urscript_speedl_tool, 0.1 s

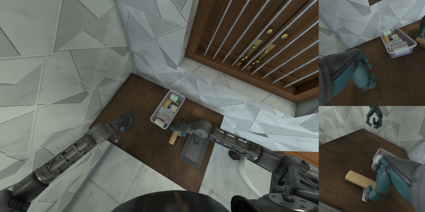R 126 779 98, -9 98 -17, -88 1 48, 33, tips 16 13 109, 15 80 110, 6 43 74, -10 40 66. L -203 719 143, 18 98 -7, -34 0 -94, 8, tips 17 -30 106, 18 -64 108, 7 -44 74, -10 -40 66. Base. Head -6 69. Camera 1605, 0 93 36, 100 0 0

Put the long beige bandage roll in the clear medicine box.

speedl(in_tool([0.010, 0.019, 0.039, 0.01, 0.00, -0.05]), a=5) # right
rq_move(165) # right
set_thumb([0.000, 0.000, 0.000]) # right
set_index([0.000, 0.000, 0.000]) # right
set_middle([0.000, 0.000, 0.000]) # right
set_ring([0.000, 0.000, 0.000]) # right
speedl(in_tool([0.000, 0.000, 0.000, 0.00, 0.00, 0.00]), a=5) # left
rq_move(232) # left
set_thumb([0.000, 0.000, 0.000]) # left
set_index([0.000, 0.000, 0.000]) # left
set_middle([0.000, 0.000, 0.000]) # left
set_ring([0.000, 0.000, 0.000]) # left
set_base([0.000, 0.000, 0.00])
set_head([0.00, 0.00])
